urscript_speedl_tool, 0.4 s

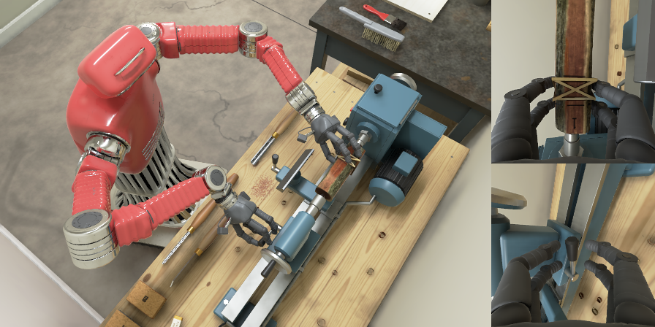R 15 1116 318, 61 64 -46, -66 74 15, 36, tips 18 -26 147, 18 26 147, -18 26 147, -18 -26 147. L 256 1022 510, 53 13 -84, -11 99 8, 43, tips 18 29 146, 18 -30 146, -18 -29 146, -18 27 145. Camera 1252, -3 90 44, 100 3 0

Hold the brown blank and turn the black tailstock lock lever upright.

speedl(in_tool([0.000, 0.000, 0.000, 0.00, 0.00, 0.00]), a=5) # right
rq_move(220) # right
set_thumb([0.000, 0.022, 0.000]) # right
set_index([0.000, -0.017, 0.000]) # right
set_middle([0.000, -0.017, 0.000]) # right
set_ring([0.000, 0.017, 0.000]) # right
speedl(in_tool([0.000, 0.000, 0.000, 0.00, 0.00, 0.00]), a=5) # left
rq_move(197) # left
set_thumb([0.000, 0.000, 0.000]) # left
set_index([0.000, 0.000, 0.000]) # left
set_middle([0.000, 0.000, 0.000]) # left
set_ring([0.000, 0.000, 0.000]) # left
